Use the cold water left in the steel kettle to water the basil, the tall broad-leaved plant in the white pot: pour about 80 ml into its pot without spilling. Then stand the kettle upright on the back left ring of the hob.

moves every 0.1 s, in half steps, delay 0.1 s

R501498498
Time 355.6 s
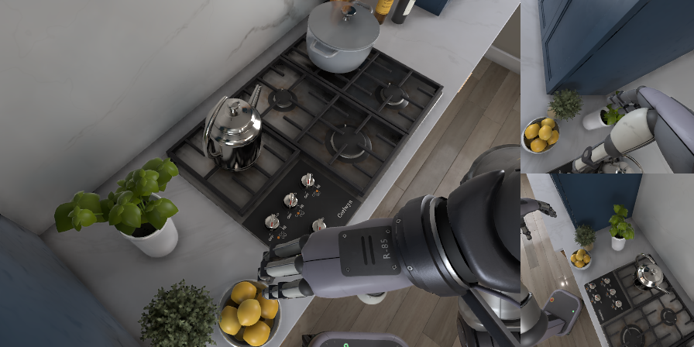C563 R521582259500600500400500502081t513490603i518589604m503590605r489590602e585593290

Rt506503501i500503499m500501500
Rt531522501i501508497m500508499r500503499
R501500496t549548489i503521488m500519496r499511496
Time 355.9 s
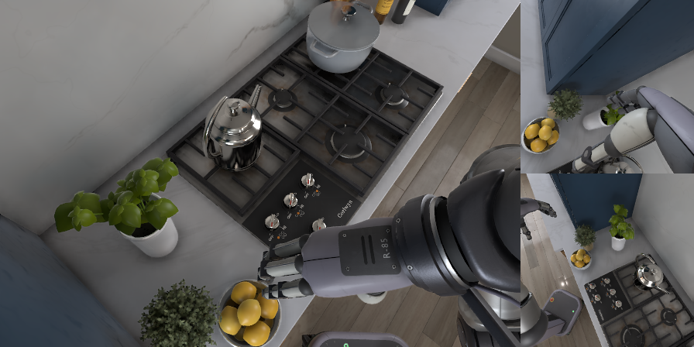C563 R521582259500600500400500502081t516491604i518590604m503590605r489590602e585593290

Rt543570472i504527481m500530487r497524487
Rt511576460i504523481m500529483r496526483
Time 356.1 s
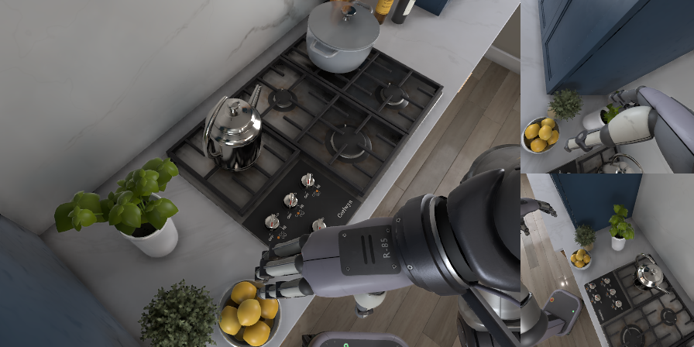C563 R521582259500600500400500502072t552518601i519602598m503603603r489597600e585593290

Rt490555468i502514486m500516489
Rt483530482i501504496m501509492r499507493
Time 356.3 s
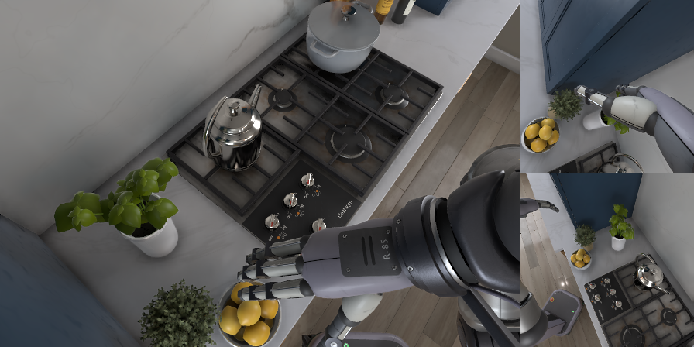C563 R521582259500600500400500502040t565567574i522617586m503622592r486615589e585593290

Rt492509494i500498501m501503497
Rt495503499i499484510m500493505r500496503
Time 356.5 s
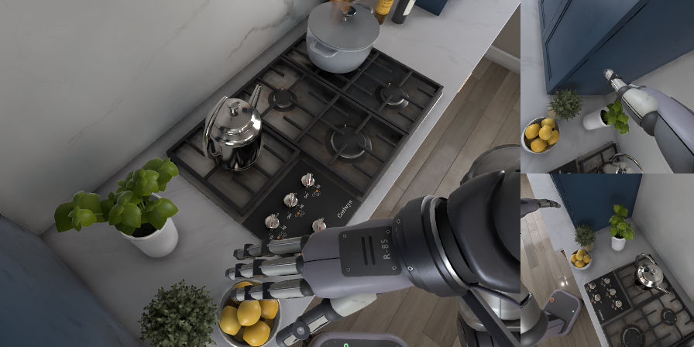C563 R521582259500600500400500502026t553584564i522618584m504626589r486618585e585593290

Rt500499501i498464510m500470513r501481511
Rt502497503i498457502m500454508r502464509
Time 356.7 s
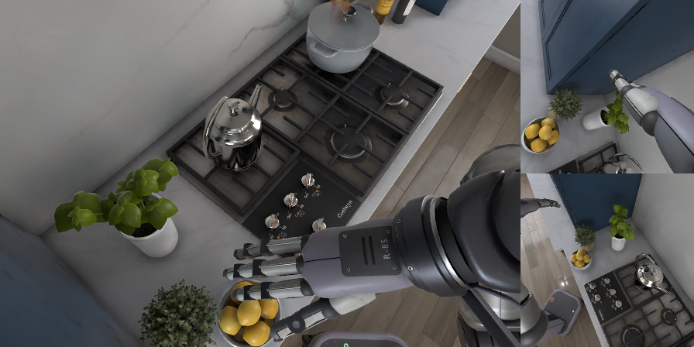C563 R521582259500600500400500502018t551585564i521609591m504622592r486616587e585593290

Rt503496503i498466494m500455499r503460503
Rt503497501r502468495
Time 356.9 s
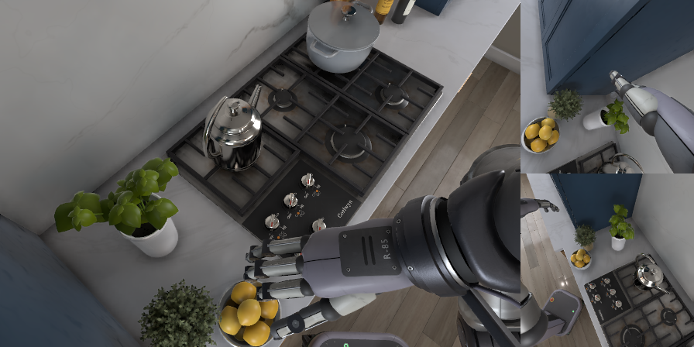C563 R521582259500600500400500502000t552583565i520578593m504589600r487591596e585593290

Rr501483495
Rt501499501m500496498
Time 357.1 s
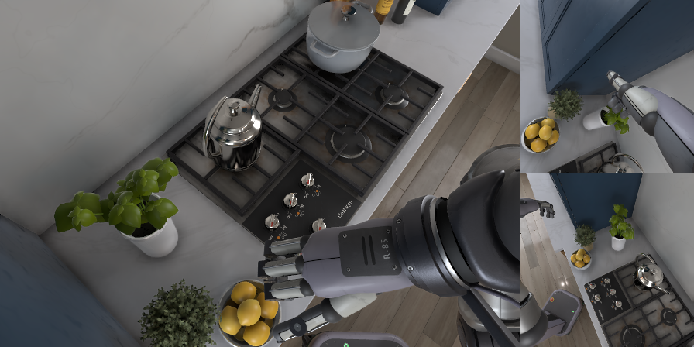C563 R521582259500600500400500502000t553581566i519568589m504573595r489572591e585593290

Rr500496498
R499502502503500499500
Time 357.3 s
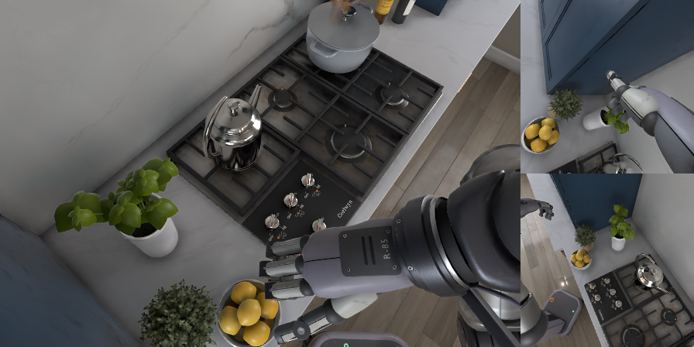C563 R521582259500600500400500502000t554580567i519568588m504571594r489567590e585593290

R497510509506500500500
R495524526513502498500
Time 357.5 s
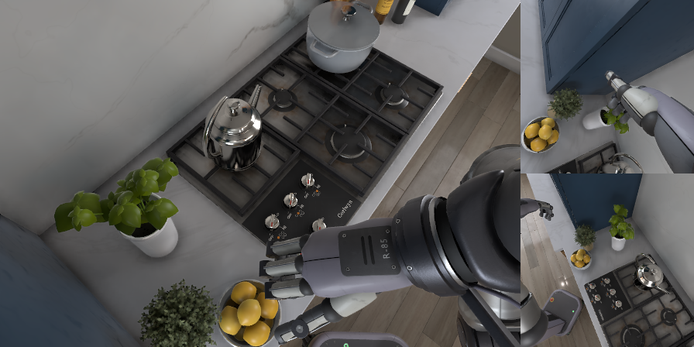C563 R521583259500600501400500502000t554580567i519568588m504570593r489566589e585593290

R492540544520504498500
R489558564529506495500
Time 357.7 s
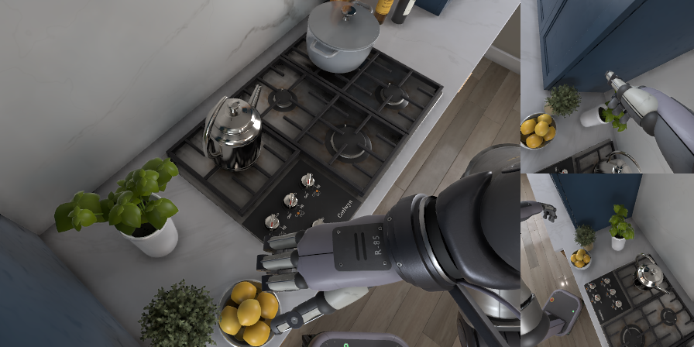C563 R520586263501600507400501503000t554580567i519568588m504570593r489566589e586594292

R484572577536506493500
R481580587541506493500
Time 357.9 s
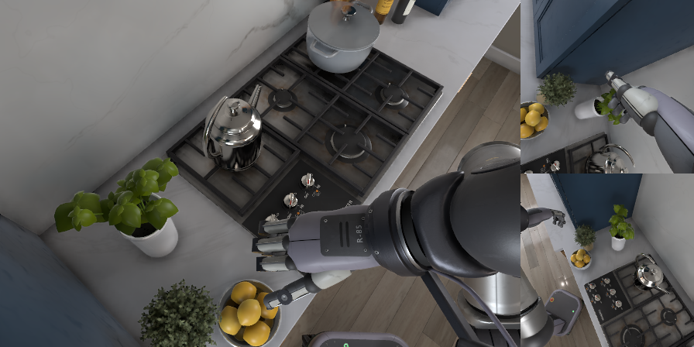C563 R519593271503598517400502505000t554580567i519568588m504570593r489566589e587597296

R480584590542506493500e506544544
R478586590544508494500e505546542
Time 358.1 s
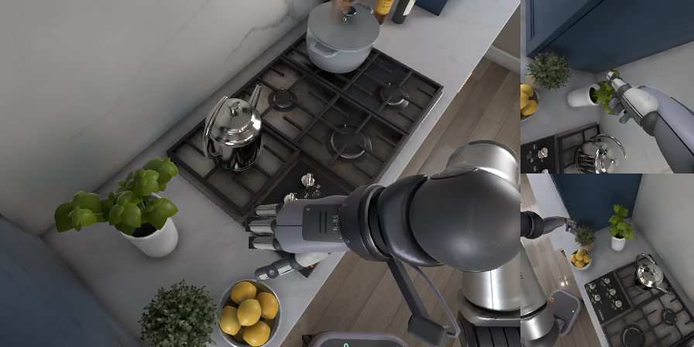C563 R517600279505595530400503508000t554580567i519568588m504570593r489566589e588601300

R479586588547508493500e504544537
R478582583547508493500e504540531
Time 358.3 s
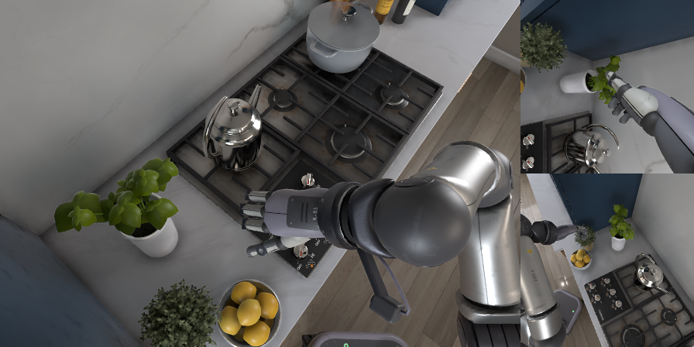C563 R515608288508590543401504511000t554580567i519568588m504570593r489566589e588605303

R477580579547506493500e501538528
R476578576545506492500
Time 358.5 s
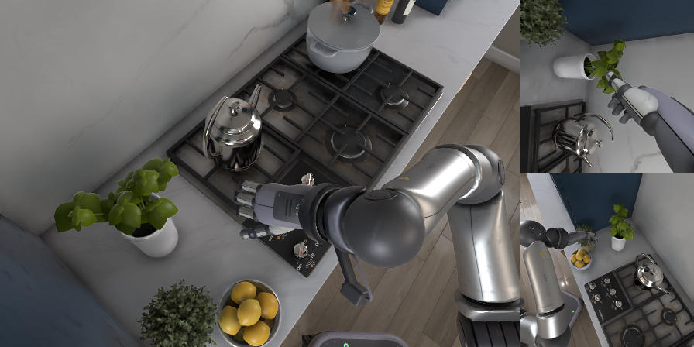C563 R513615296512582555401505514000t554580567i519568588m504570593r489566589e588608306

R474576576545506492500
R474574571545508492500
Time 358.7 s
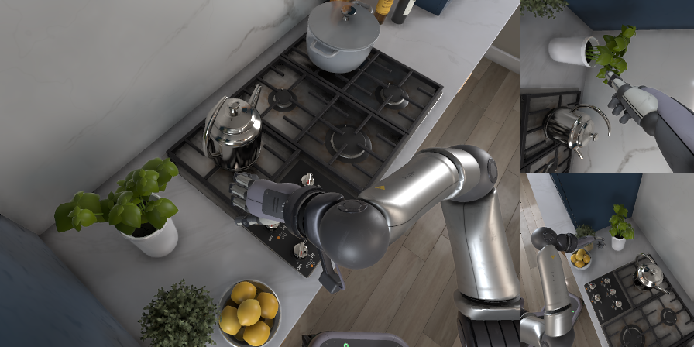C563 R511622304515574566401505516000t554580567i519568588m504570593r489566589e588611308

R472572569546508495500
R472570564546508495500
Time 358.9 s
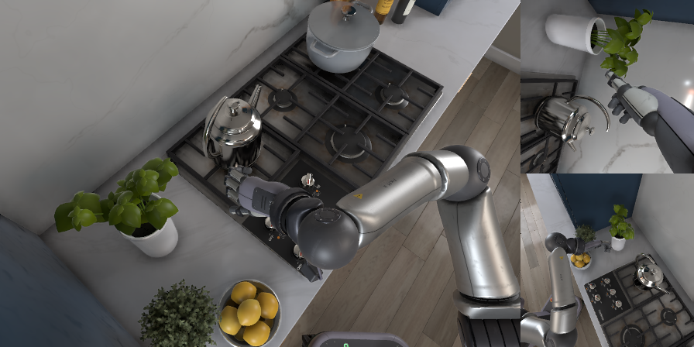C563 R509628311518563575402505520000t554580567i519568588m504570593r489566589e587614309

R471568562547506493500
R468564557545506492500e473520499
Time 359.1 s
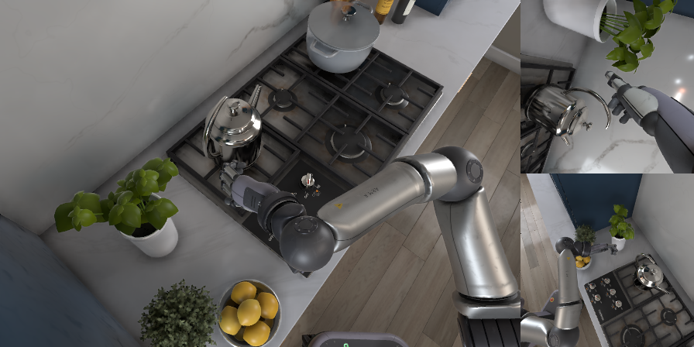C563 R506634317521551583403504523000t554580567i519568588m504570593r489566589e586615309

R467560552545506492500e466518495
R465556547544506494500
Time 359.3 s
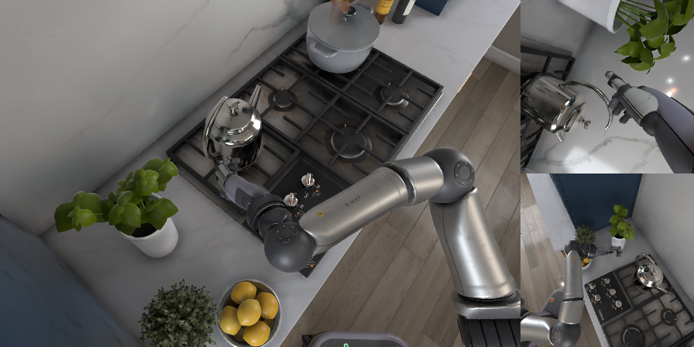C563 R503640322524539589403503525000t554580567i519568588m504570593r489566589e583617309

R464554543544506494500
R465546535540506495500
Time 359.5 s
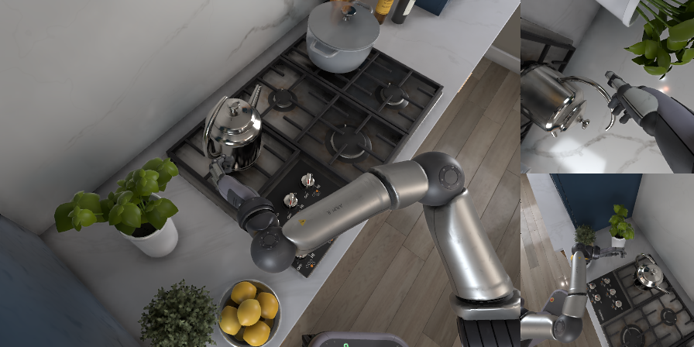C563 R500644327527525593404501528000t554580567i519568588m504570593r489566589e579618307

R468538525533504496500e453498471
R475526517524502498500e460492469
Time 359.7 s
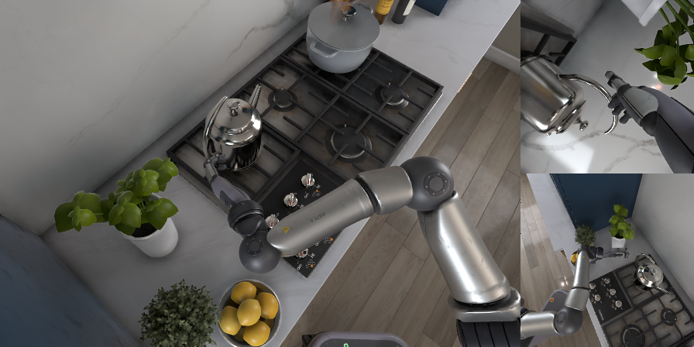C563 R497648330529514595404500529000t554580567i519568588m504570593r489566589e574618305

R482516511516502497500e469490473
R490508505e480494483
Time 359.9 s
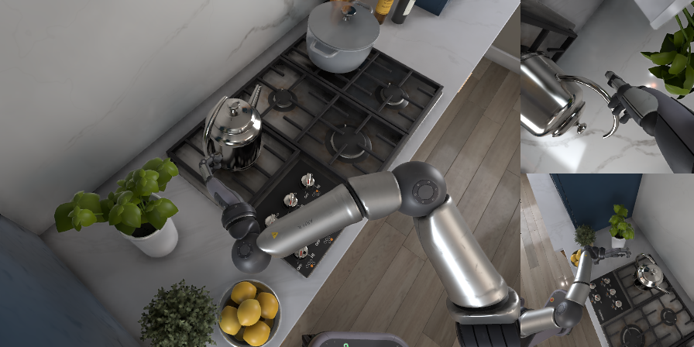C563 R495650331530508595405499530000t554580567i519568588m504570593r489566589e571617302

hold
hold
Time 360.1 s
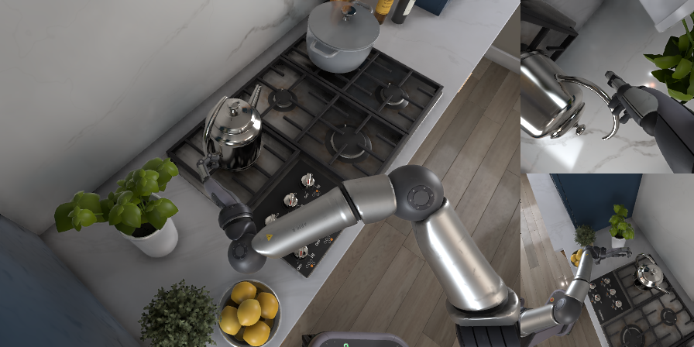C563 R494650332530507595405499530000t554580567i519568588m504570593r489566589e570617301

R501498498
hold
hold
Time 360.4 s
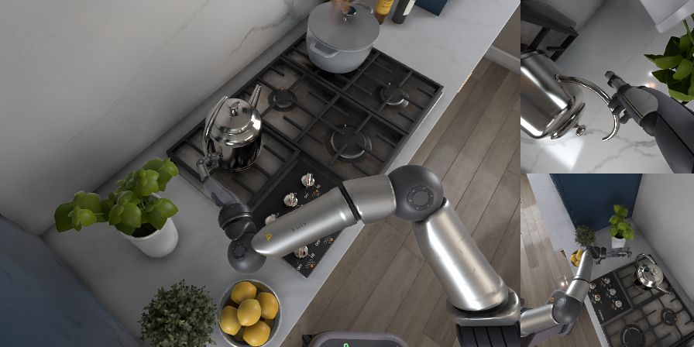C563 R494650332530507595405499530000t554580567i519568588m504570593r489566589e570617301

R496498501
R488500504
R471502511502500501500
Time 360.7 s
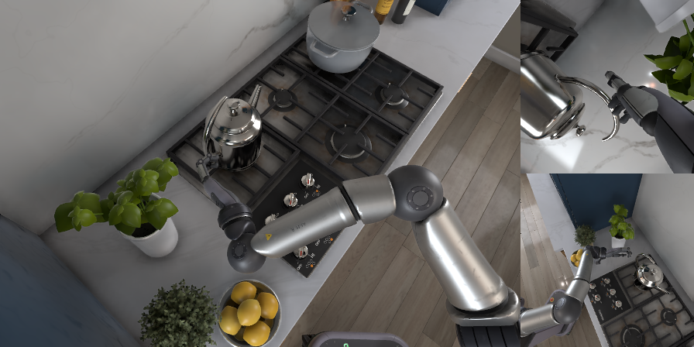C563 R493650332530507595405499530000t554580567i519568588m504570593r489566589e569617301

R453506520
R446508534500502500500
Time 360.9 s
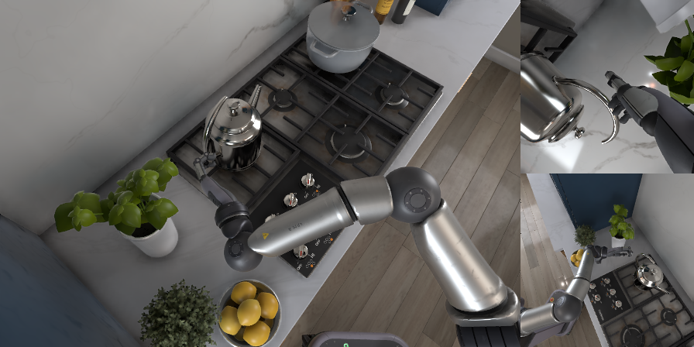C563 R491651333530507595405499530000t554580567i519568588m504570593r489566589e566618299

R452510549500506500500
R474508557500514500500
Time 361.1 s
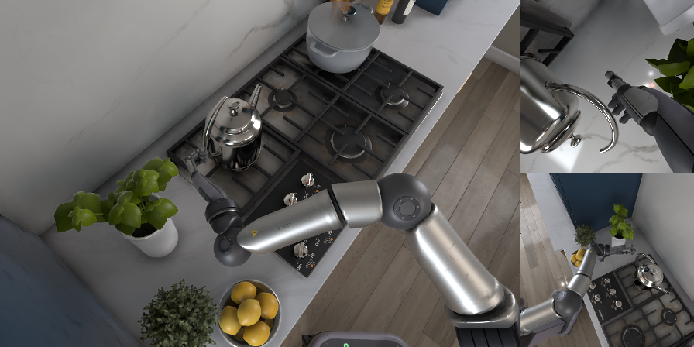C563 R485652337531507595405499531000t554580567i519568588m504570593r489566589e562620296

R498506554500524500500
R518502546498528499500
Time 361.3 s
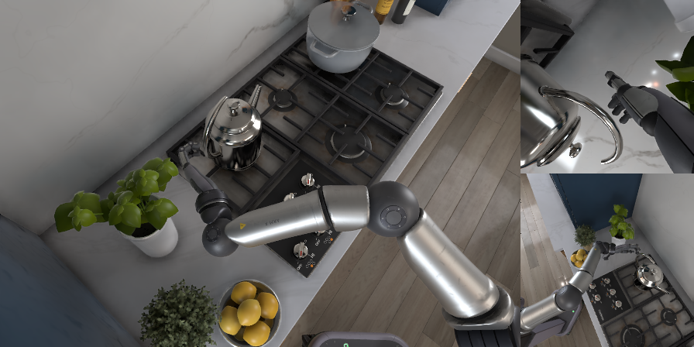C563 R483653342536507593407499536000t554580567i519568588m504570593r489566589e559623294

R526500536499524497500
R525500525499516497500
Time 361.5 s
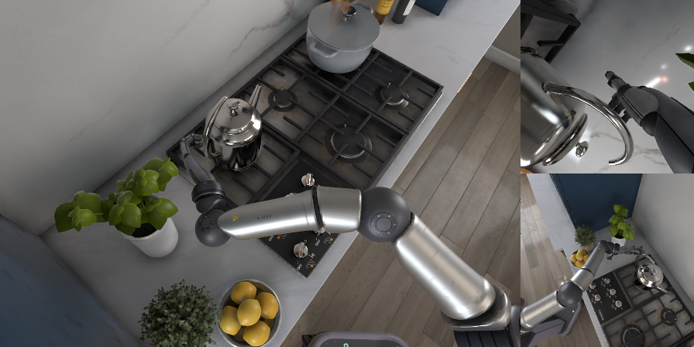C563 R485653346545507589411499545000t554580567i519568588m504570593r489566589e557624293

R520500517
hold
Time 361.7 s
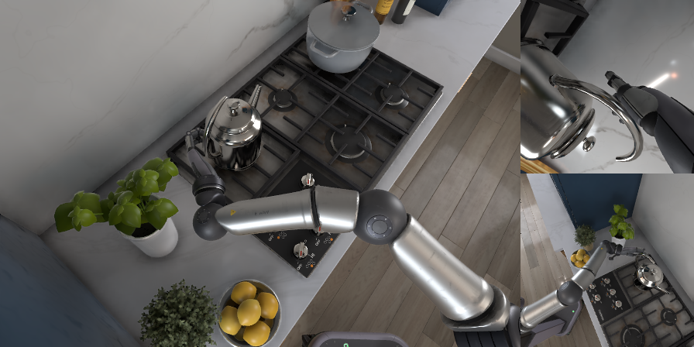C563 R487654349549507587413500549000t554580567i519568588m504570593r489566589e557625294

R508498503
Rt501500500
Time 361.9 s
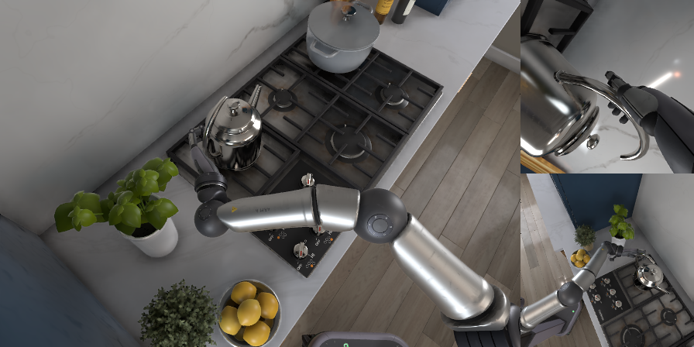C563 R488654350549507587413501549000t554580567i519568588m504570593r489566589e558624294

hold
Rt501499500
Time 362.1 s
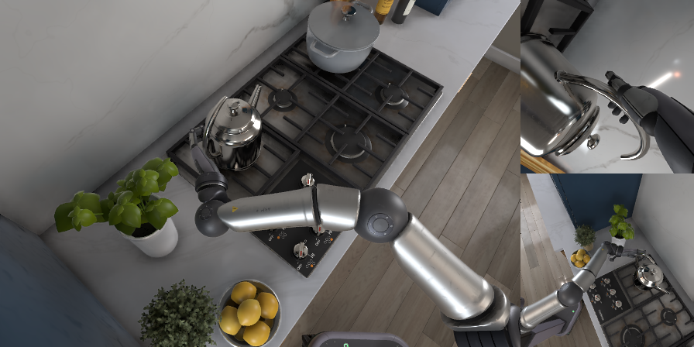C563 R488654350549507587413501549000t555580567i519568588m504570593r489566589e558624294

hold
hold
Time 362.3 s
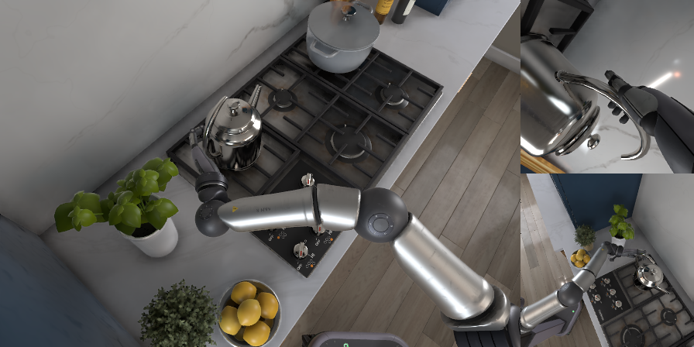C563 R488654350549507587413500549000t554581567i519568588m504570593r489566589e558624294

R503498499t500499500i500489494m500488493r501489494
hold
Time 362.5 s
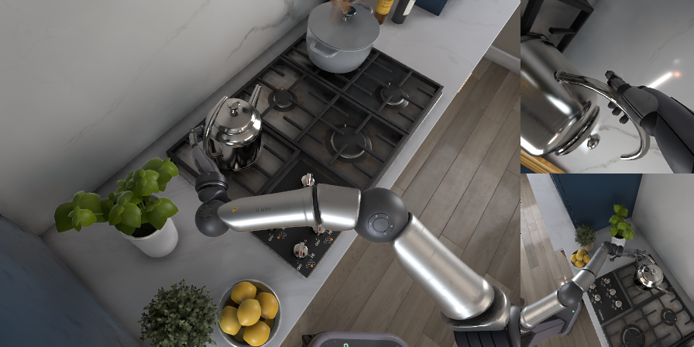C563 R488654350549507587413500549000t554580567i519565587m504568592r489563588e558624294

Rt499500500i500490494m500489493r501489493
Ri500491493m500490492r500491492
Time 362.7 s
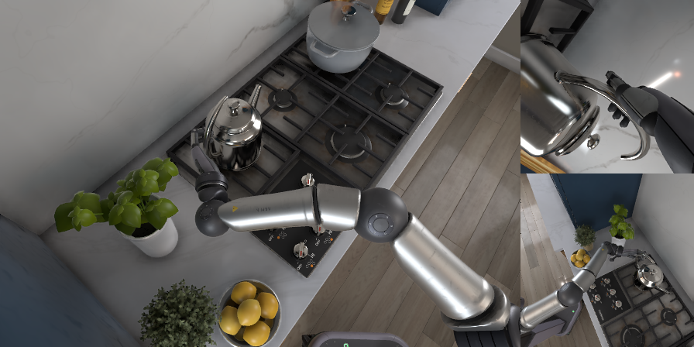C563 R488654350549507587413500549000t554580567i519557582m504559587r490555583e558624294

Ri500492492m500491491r500492492
Ri500493492m500492491r500493491
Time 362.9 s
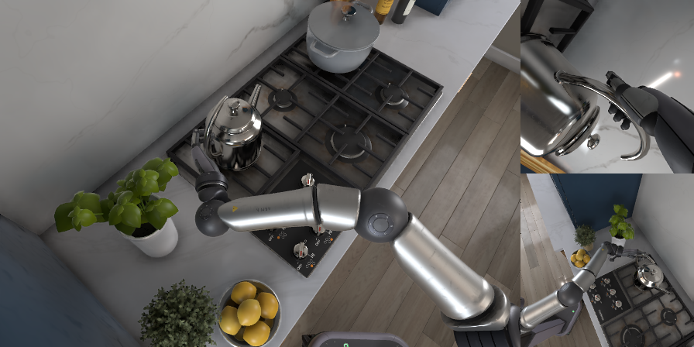C563 R488654350549507587413500549000t554580567i519552577m504553581r490550577e558624294

Rt501500500i500495491m501494491r500494491
Ri500495491m501495490r500495491
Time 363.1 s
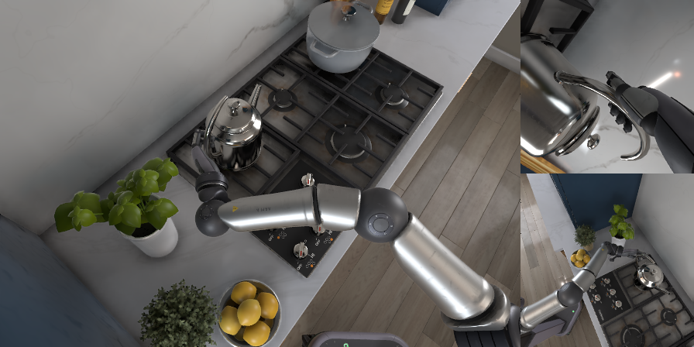C563 R488654350549507587413501549000t554580567i519548572m504549576r490546572e558624294

Ri500495491m501495490r500495490
Ri500500501m500495490r500501501
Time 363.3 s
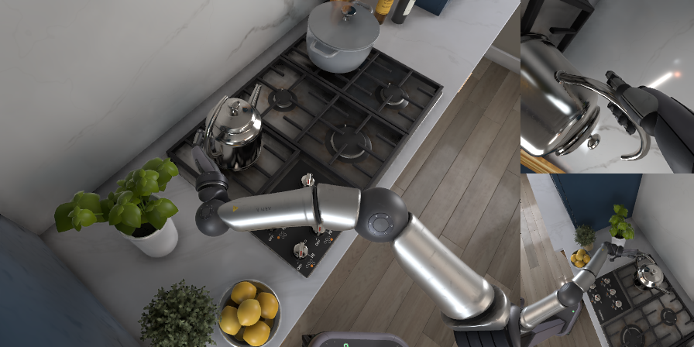C563 R489654350549507587413501549000t555580566i519545567m505546569r490543566e558624294

Rm500495490
R500496494502500501500i500500499m499500500r500500499
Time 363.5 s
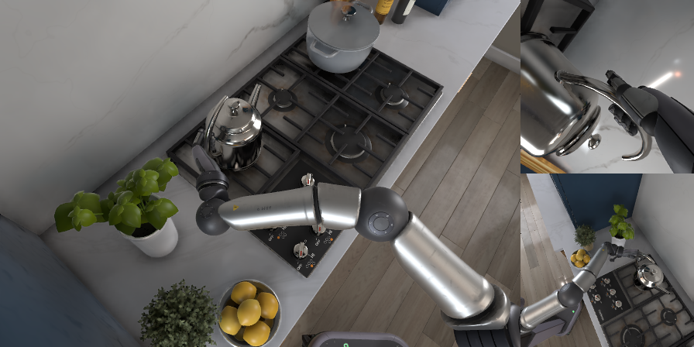C563 R489654350549508587413501549000t555581566i519546569m504542564r490543568e558624294

Ri500499499m500500499r500500499
Ri500499498m500500499
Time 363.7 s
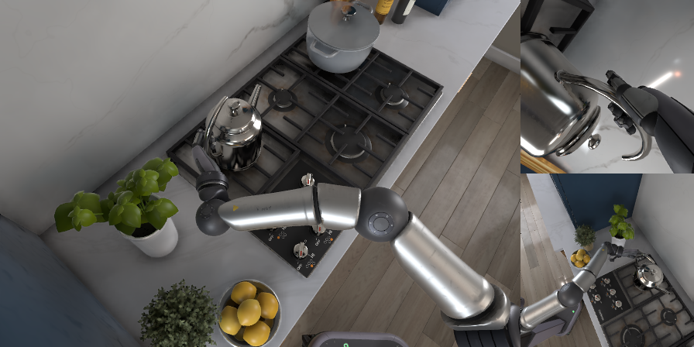C563 R488654350549507587413500549000t555581566i519545568m504542565r490543567e558624294

Ri500499498m500500498r500499498
Ri500499497m500500498
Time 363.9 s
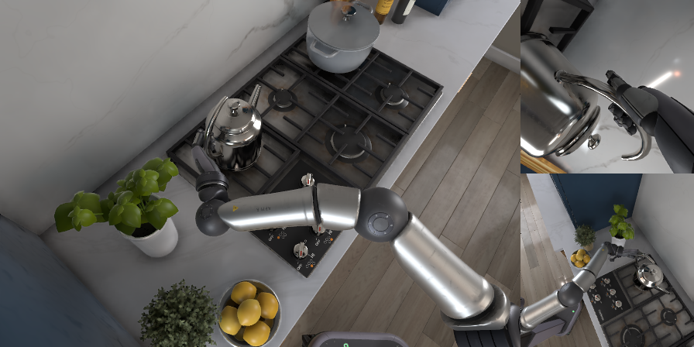C563 R488654350549507587413500549000t555581566i519545568m504542564r490543567e558624294

Rm500500498
Ri500499497m500499497r500499498
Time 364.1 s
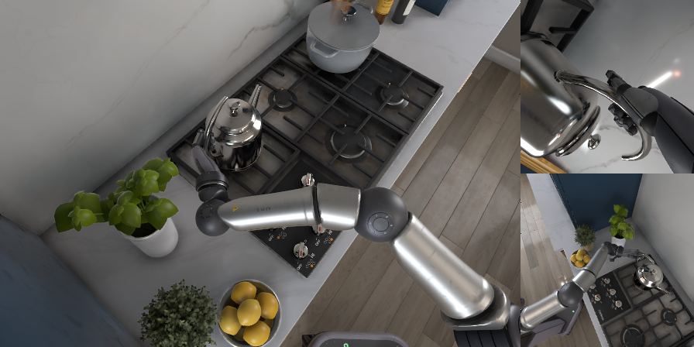C563 R488654350549507587413500549000t555581566i519544566m504542564r490542566e558624294

Rr500499498
Ri500499497m500499497r500499498
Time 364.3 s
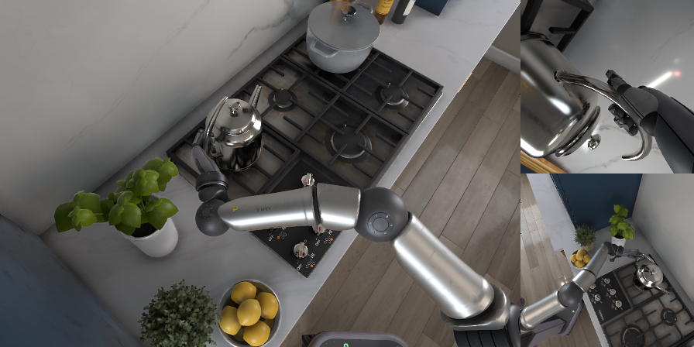C563 R488654350549507587413500549000t555581566i519544565m504541563r490542565e558624294

Rm500500497r500499498
Ri500499497m500500497r500499498
R501496496500500500500m500500497r500499498
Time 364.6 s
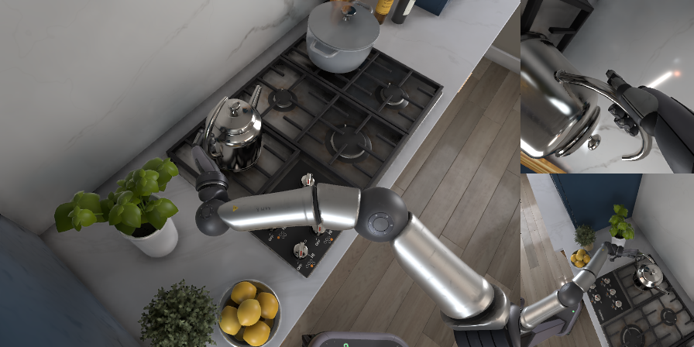C563 R488654350549508587413500549000t555581565i519543565m504541562r490541564e558624294

R503490503497500501500i500499497r500499498
R506482508495500503500m500500497r500499498
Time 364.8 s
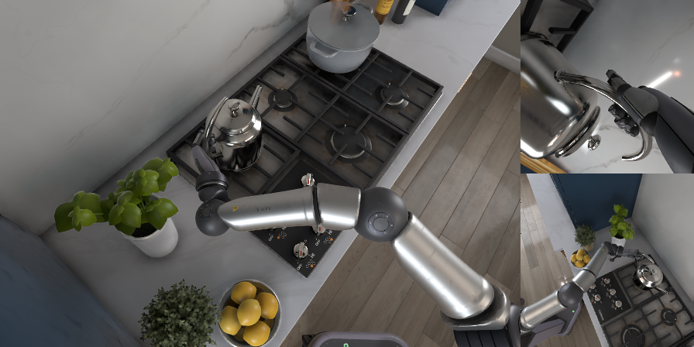C563 R488654350549508587413500549000t555581565i519543564m504540561r490540563e558624294

R509472518i500499497m500500497r500499498e514496513
R513462525495500503500m500500497r500499498
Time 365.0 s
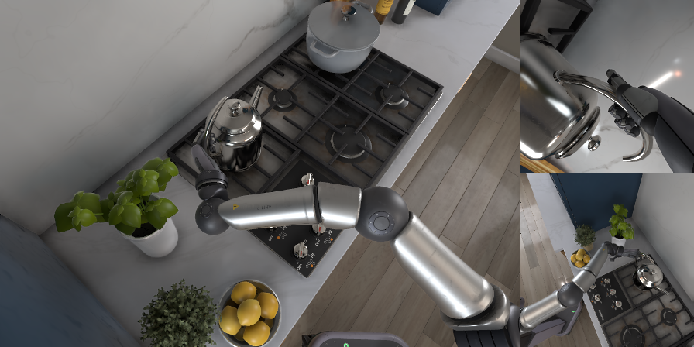C563 R488653351549510587413500549000t555581565i519542563m504540560r490540562e559624295

R516454533492500506500t499499502i500499497m500500497r500500498
R519444538487500508500m500500497r500500498
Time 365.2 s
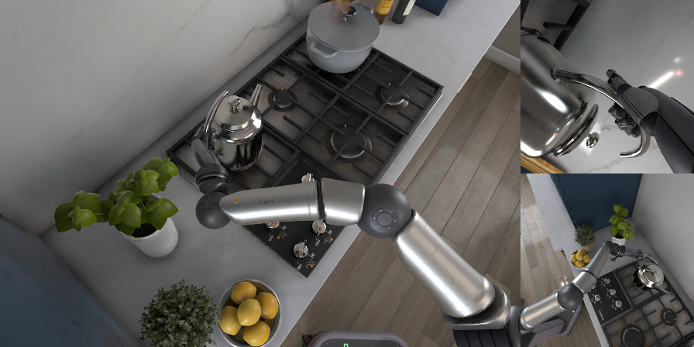C563 R489650354549512587413500549000t555581565i519542562m504540558r490539561e561623297

R524430540478500514500m500500497r500500498
R530416536473496516500i500499497m500500497r500500498
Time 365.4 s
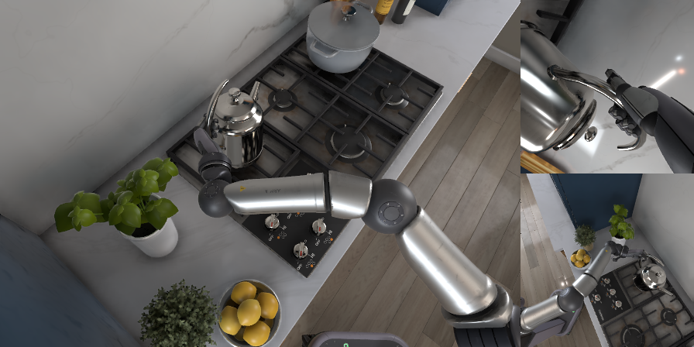C563 R491646358549517586413501549000t556580565i519541562m504539557r490540560e564621299

R539408511473486516500
R544406483479472512500m500500497e591474550
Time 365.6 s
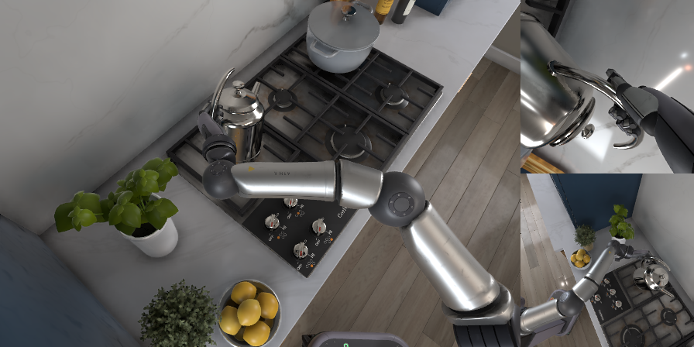C563 R493640362546529584412501548000t556581564i519540561m504539555r490539561e569618301

R545422456484462509500i500500497
R539438441489456507500i500500497
